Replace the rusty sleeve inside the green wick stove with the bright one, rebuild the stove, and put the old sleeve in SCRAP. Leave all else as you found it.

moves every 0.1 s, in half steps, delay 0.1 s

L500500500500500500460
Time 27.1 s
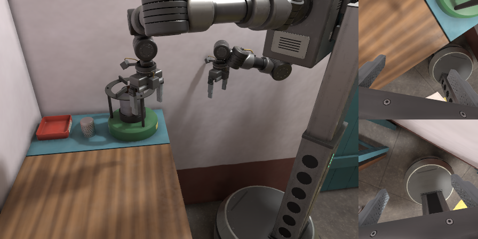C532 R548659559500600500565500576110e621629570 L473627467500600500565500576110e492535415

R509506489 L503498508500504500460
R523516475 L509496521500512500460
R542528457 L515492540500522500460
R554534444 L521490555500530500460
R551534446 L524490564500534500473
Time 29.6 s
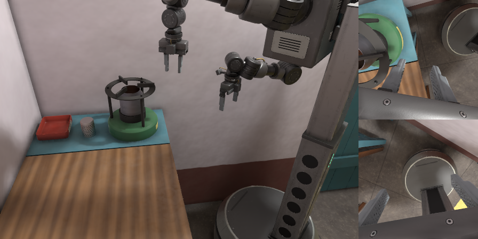C532 R561668545500600500565500576110e632633567 L495618527500600500596500471045e479522475

hold
B500500505
B500500513
B500500523
L501500496 B500500531
B500500539
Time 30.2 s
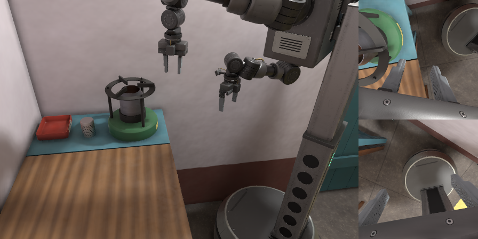C532 R560668543500600500562500578110e630633568 L494618523500600499597500475045e480522470

B500500547
L500500498 B500500554
R500500498 B500500561
B500500567
B500500572
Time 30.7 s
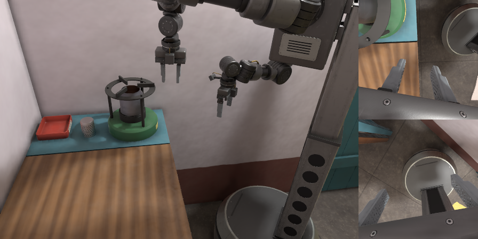C532 R554668530500600500547500588110e619633567 L493618499500600499600500492045e489522444

B500500577
L500498498 B500500580
B500500583
B500500585
L502500500 B500500585
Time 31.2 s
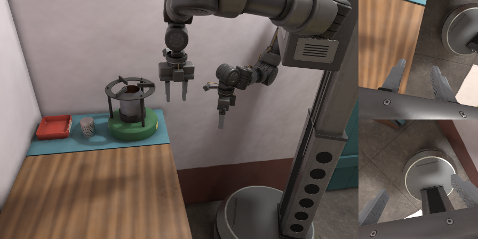C532 R549668509500600500521500598110e601633562 L499618461500600500598500520045e511522408

B500500586
B500500584
R500498500 B500500583
B500500579
B500500577
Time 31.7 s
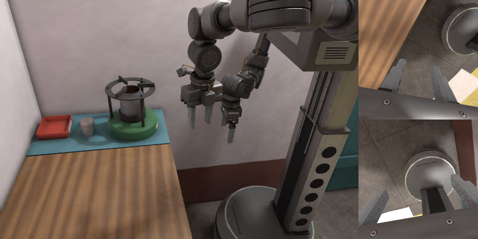C532 R551668485500600500490500600110e584633551 L519618424500600500587500549045e545522377

B500500572
B500500566
B500500560
R500500502 B500500553
B500500545
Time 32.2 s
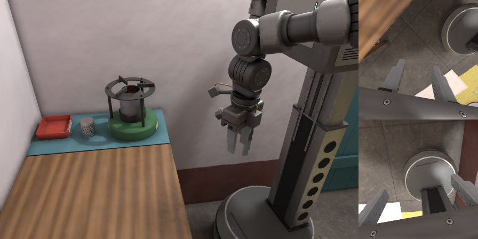C532 R559668466500600500465500594110e574633539 L542618399500600500572500570045e580522360

L498500502 B500500537
B500500530
B500500521
L498500502 B500500512
R498500504 L498500504 B502500504
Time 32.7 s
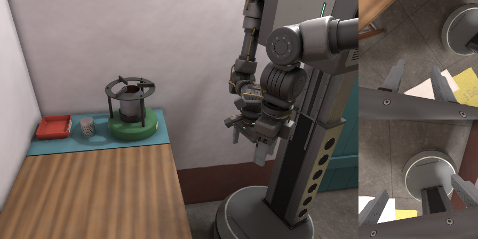C532 R564668457500600500453500588110e570633531 L556618389500600500562500578045e599522355

B510500500
B523500499
R496502498 L494502497 B536500499
B547500499
B557500499
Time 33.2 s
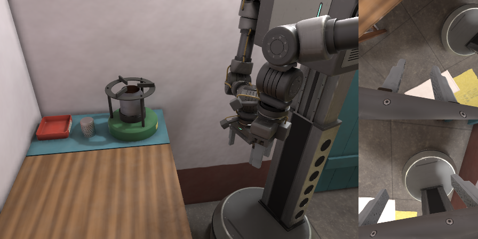C532 R558668454500600500453500588110e562633527 L550617386500600499562501579045e592522351

B563500499
B565500499
B564500499
B561500499
B553500499
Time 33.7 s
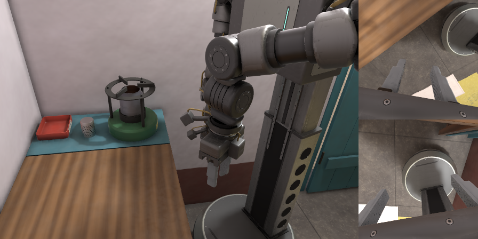C532 R528668438500600500453500588110e534633512 L521618370500600500562500579045e563522336

B543500499
B532500499
B517500499
L507494505500500502500 B506500498
B500500494
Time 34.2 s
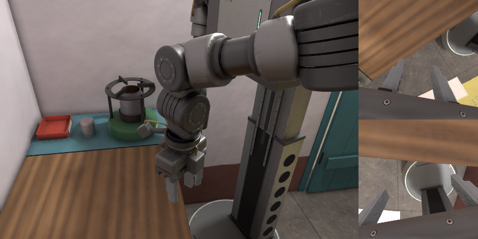C532 R509668429500600500453500588110e516633503 L501618360501600500562499578045e545522327

L506496503 B499500486
B499500476
B500500468
L494502501 B500500460
R498500502 B500500453
